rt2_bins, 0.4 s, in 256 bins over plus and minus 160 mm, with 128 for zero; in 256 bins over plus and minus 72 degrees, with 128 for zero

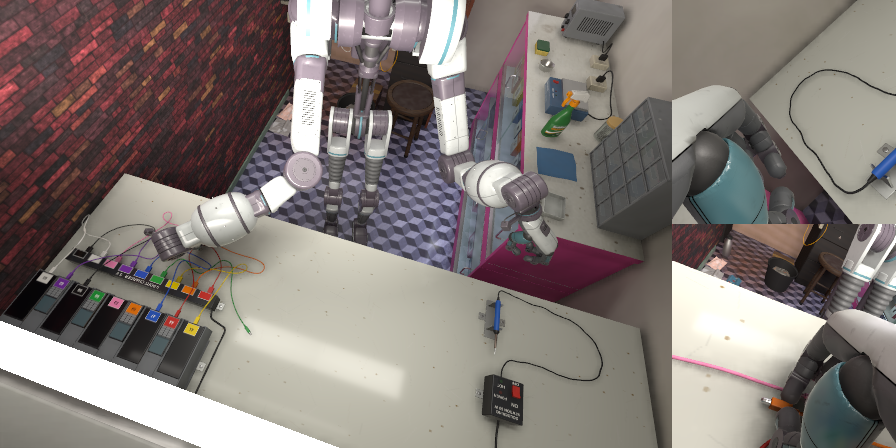R 534 -553 -3, -5 -10 -99, -88 47 0, 0, tips 24 45 132, 27 70 134, 9 55 91. L 620 484 200, 0 1 -100, -50 -87 -1, 3, tips 24 -41 133, 27 -75 135, 9 -55 93. Base. Camera 1072 -109 1102, -50 2 -86, -4 100 5

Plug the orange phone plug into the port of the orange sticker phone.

0 128 127 129 128 128 128 255 128 130 127 128 126 127 128 128 124 128 128 128 128 128 128 249 128 128 128 128 128 128 128 128 128 128 128 128
